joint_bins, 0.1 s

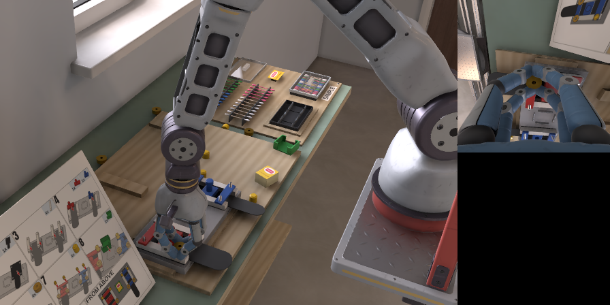R joints -27 41 125 0 14 18, 647 200 70, 0 0 -100, 99 16 0, 0, tips 18 -6 147, 18 3 146, -18 7 146, -18 -3 145. Torso joints 462. Camera 246 1003 899, 30 -77 -56, -91 -40 6

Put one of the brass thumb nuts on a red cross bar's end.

128 128 128 126 129 170 0 128 127 129 128 129 129 128 130 129 128 127 129 128
